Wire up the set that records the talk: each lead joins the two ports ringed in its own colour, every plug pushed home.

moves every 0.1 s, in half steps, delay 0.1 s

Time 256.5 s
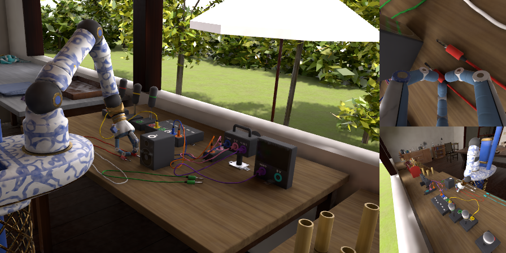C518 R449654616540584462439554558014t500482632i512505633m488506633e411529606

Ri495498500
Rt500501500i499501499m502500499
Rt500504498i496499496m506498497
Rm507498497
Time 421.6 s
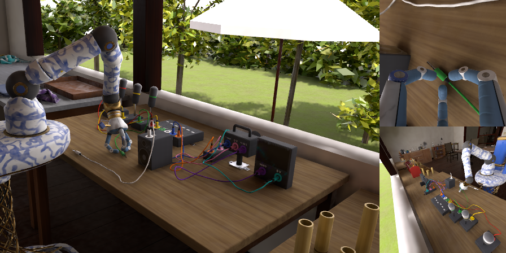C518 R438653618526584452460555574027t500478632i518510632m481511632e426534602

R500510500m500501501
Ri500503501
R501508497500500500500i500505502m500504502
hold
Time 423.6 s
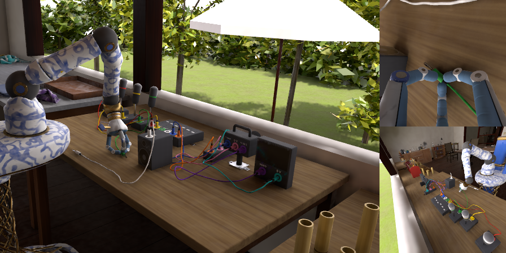C518 R437654618526584453460554574012t500483631i510504632m488505632e426534602

R501480497t500502500i496499497
R499468498t500502500i495498498m505498498
R500464500t500502499i495498497m505498497
R500468500t500503499i494497497m507498497
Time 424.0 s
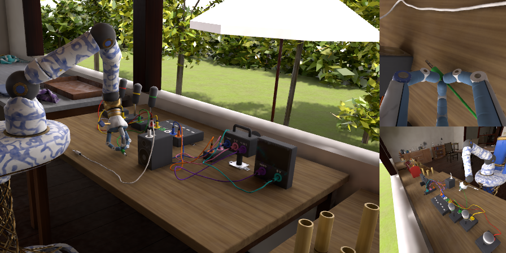C518 R437648618526584453460554574007t500485631i509504632m490504632e423529600

R500476500t500504498i493497495m508497495
R500486500i492496495
Rt500504499i490496494m509497494
Rt500504499m510496493
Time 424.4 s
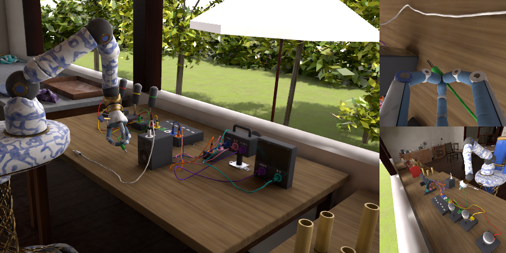C518 R437645617526584453460554574004t500489629i509502632m491502632e422527599

Ri489496493m511496493
Rt500503499i488496492m512496492
Ri488496492m513496492
R501498502t500503499
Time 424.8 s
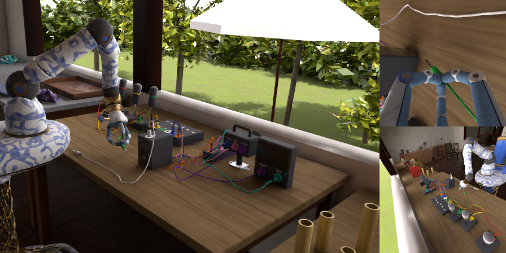C518 R437645617526584453460554574002t500491629i508502632m491502632e422527599

R503484505i487496492
R507466510505500502500t500504498m513496491e490480481
R515458519513502502500i487495491e487472466
R522456529520504503500t500504498
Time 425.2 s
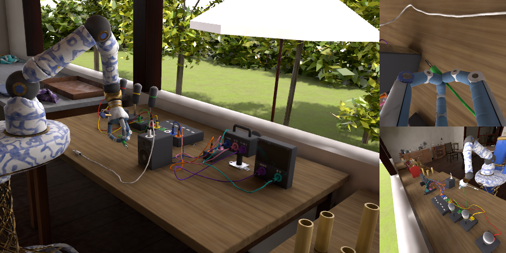C518 R439639620525586456460550576002t500491630i508502633m491501633e420523595

R530458539529504507500
R536458546537504510500
R543458554544506510500i486495490m514496490
R545458558550508514500e504502427
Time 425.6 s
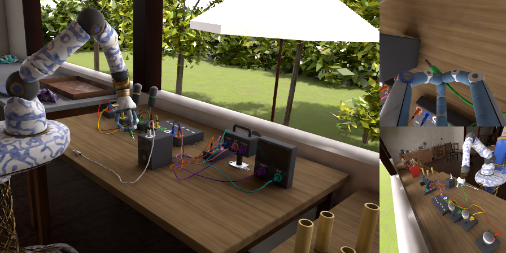C518 R447629632518596480460525588002t500491630i508502633m491501633e417517584

R546462557552508517500e517518421
R546464557555508518500e524532421
R545466558555508518500e529548423
R545466558556508520500
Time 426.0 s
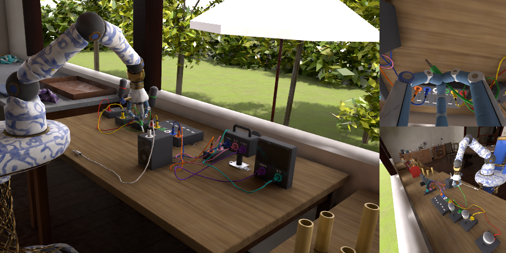C518 R456621646504598519465484592002t500491630i508502633m491501633e422524568

R547466559555508523500
R548466560553508524500
R548468565551506523500
R549474567546506523500
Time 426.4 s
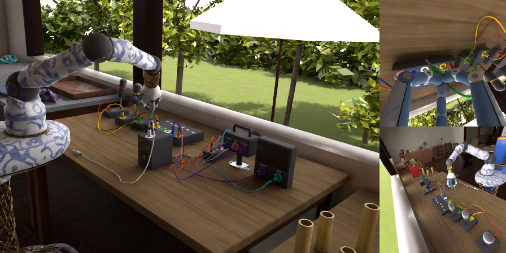C518 R466612661490583555477444580002t500491630i508502633m491501633e431542558

R548496568537504519500
R543520563527502513500
R530548547515502508500
R518568529
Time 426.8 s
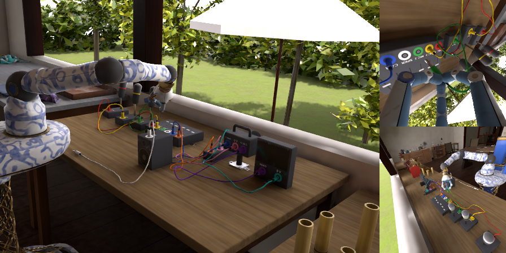C518 R475615674483568571485427567002t500491630i508502633m491501633e438560565

R507562512e510548510
R500544504e505534502
R498522501e503514501
R498508501e500502500
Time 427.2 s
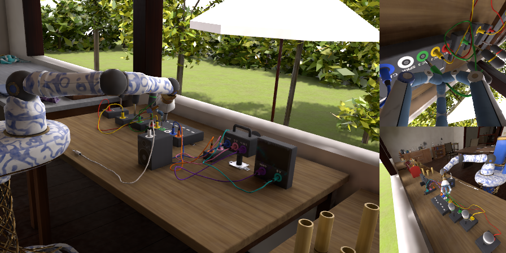C518 R476625676483568572486426566002t500491630i508502633m491501633e440567566

Re500500500
hold
hold
R500500500502500499500
R501500497504500498500
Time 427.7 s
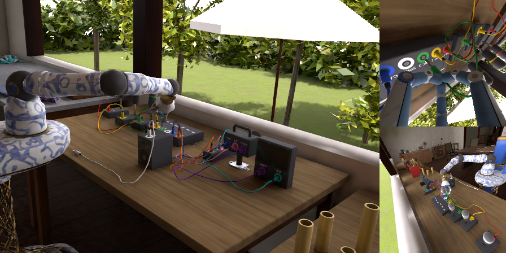C518 R476625676483568572486427566002t500491630i508502633m491501633e440568566

hold
hold
hold
hold
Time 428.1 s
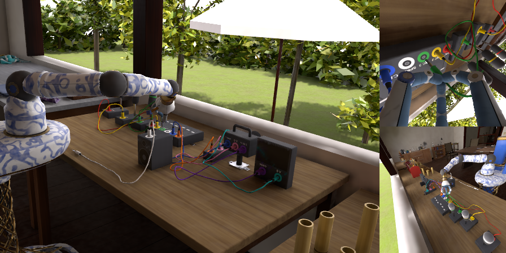C518 R477625675484567573485426565002t500491630i508502633m491501633e440568565

hold
R497504499
R497510499
R498512496
R499510498
R500506500
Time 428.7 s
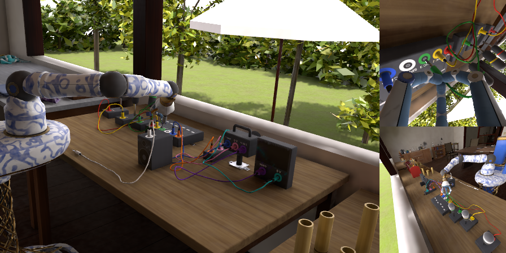C518 R476627675484567573485426565002t500491630i508502633m491501633e440569565

R501506502
R500506504
R500504504
R501506502
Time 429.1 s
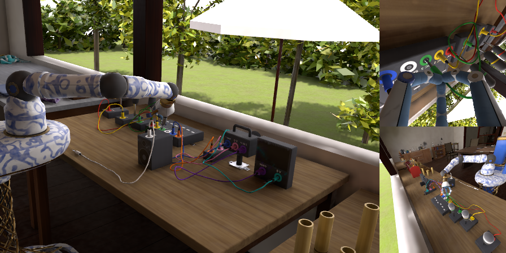C518 R476628676484567573485426565002t500491630i508502633m491501633e440570566

R499508498
R499510498
R499510498
hold
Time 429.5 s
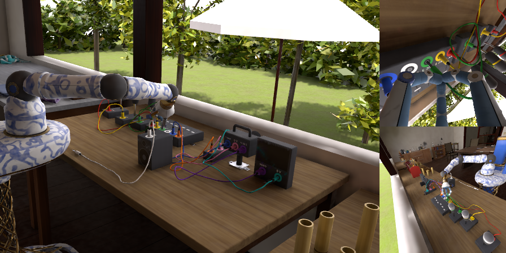C518 R476630676484567573485426565002t500491630i508502633m491501633e440571566

R500502500
hold
Rt500504498
hold
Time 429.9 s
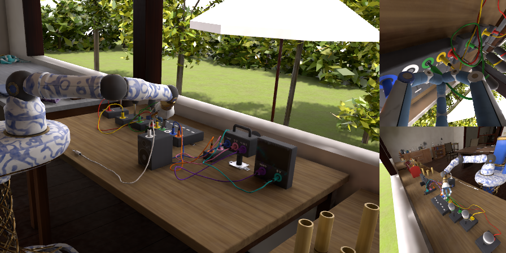C518 R476631676484567573485426565002t500491630i508502633m491502633e440571566

R500502500493500499500
R501502502486500499500
R499502503479500495500m514495490
R499504503475500495500
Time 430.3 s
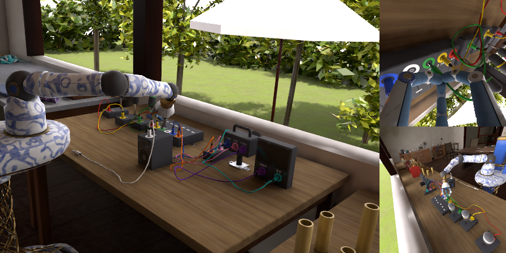C518 R476631676485574566484432572002t500491630i508502633m491502633e440566570

R499504503474500494500
R502502504474500494500t500505497
R501504502479500495500
R499506503487500498500
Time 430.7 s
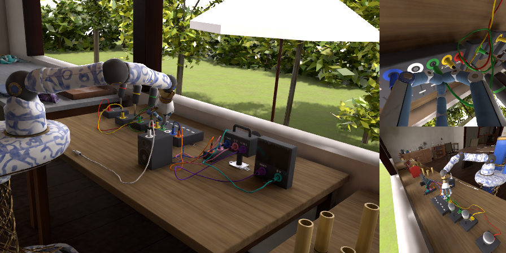C518 R476632676488585552481447583002t500492630i508502633m491502633e439558579

R500514500493500499500
R500522500
R501528502
R499532503
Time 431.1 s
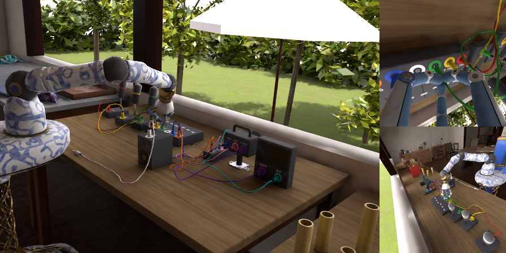C518 R477635676489586549481449584002t500492630i508502633m491502633e439559581

R498532501
R498534501
R499540503
R497546504
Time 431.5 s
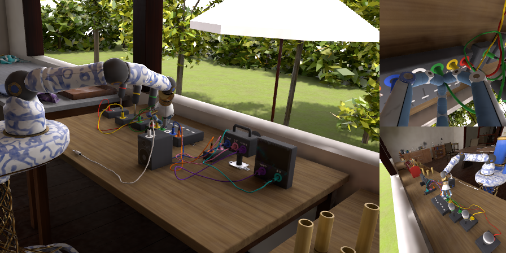C518 R477637675489586550481449584002t500494628i509505632m491504632e439560581

R497546504
R497542504
R498532505
R505504504500500500500
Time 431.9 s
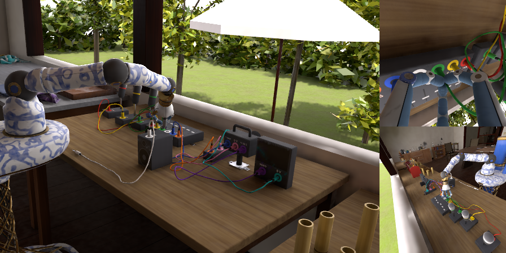C518 R477637675489586550481449584003t500494627i509506631m491505631e439560581

hold
hold
hold
hold
R501510502
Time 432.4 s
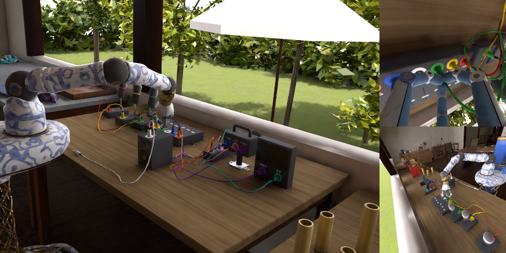C518 R477636676490586550481449584002t500493629i509504633m491503633e439559580

R501508502
R501506502
R501504502
R500502500
R500502500
hold
R500504500
R500506500
R501508502
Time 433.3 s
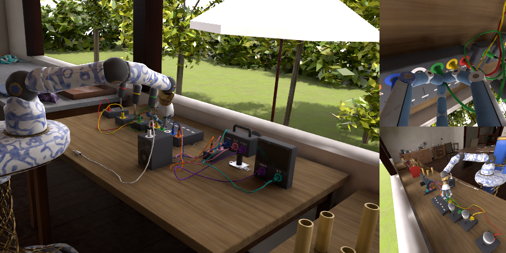C518 R477636675490586550481449584002t500492630i509503633m491503633e439559580

hold
hold
R500502500t500502499i487494492m512495492
R500496500t500501500i489495494m511496494
R500492500t500500501i490496494m509497494
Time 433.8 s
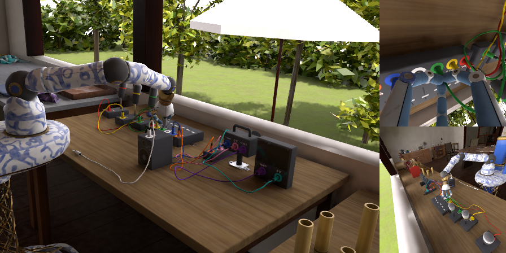C518 R477636675490586550481449584002t500492630i509503634m491502633e439559580

R500488500i491497495m509498495
hold
Rm508499495
Rt500501500i492499496m508499496
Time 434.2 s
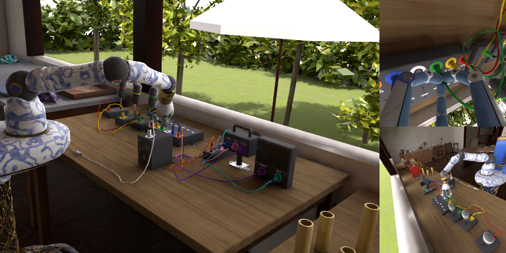C518 R477635676490586550481449584002t500491631i508501634m492501634e439558580

hold
Rm507499496
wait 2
Rt500500499i493499496m506500496
Rt500497500i498502497m501503497
Rt500494501i504505498m496505498
Rt500494501i506506498m495506499
Ri506506499m495506500
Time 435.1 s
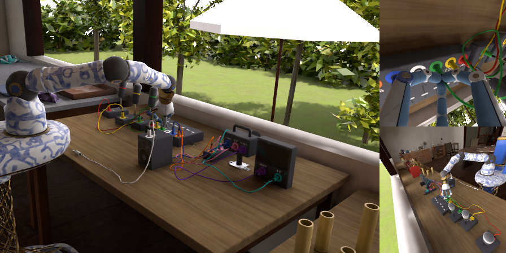C518 R477634676490586550481449584010t500486632i511505633m489505632e439558580

R500500500i504504500
Ri501502500m499501500
hold
R498490496t500495500i504502500m495502500
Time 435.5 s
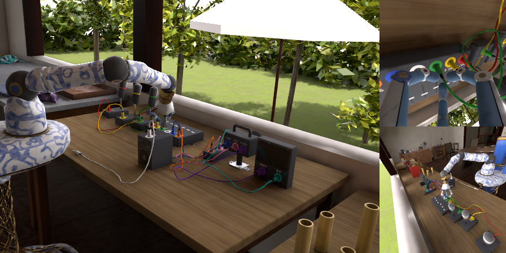C518 R477634676490586550481449584017t500484632i514509633m486508633e439558580

R496470488t500494500
R482456475
R462450459t500498500i502501500
R445458448
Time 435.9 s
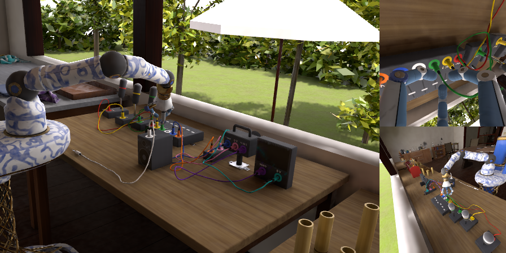C518 R473626670490586550481449584027t500478632i518510633m482510633e436550573

R435476446e475456432
R441490452
R453494464
R473498478
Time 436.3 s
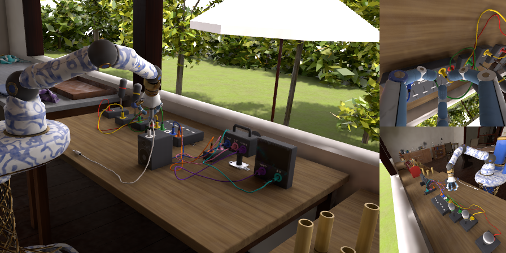C518 R460623660490586550481449584027t500478632i518511633m481510633e431541561

R489500492
hold
hold
hold
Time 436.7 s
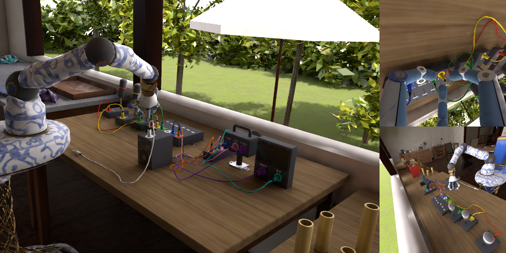C518 R459623659490586550481449584027t500478632i518511633m481510633e431540560

B500503500
B500514500
B499527500
B499537500
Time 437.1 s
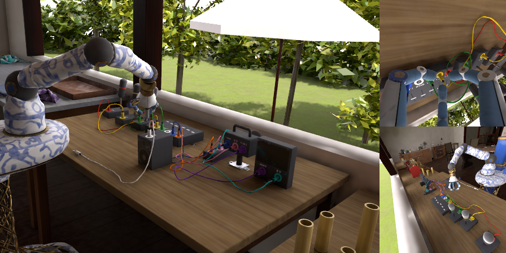C518 R455623663489586550481449584027t500478633i518511633m481510633e427540564

B499542500
B499540500
B499533500
B500520500
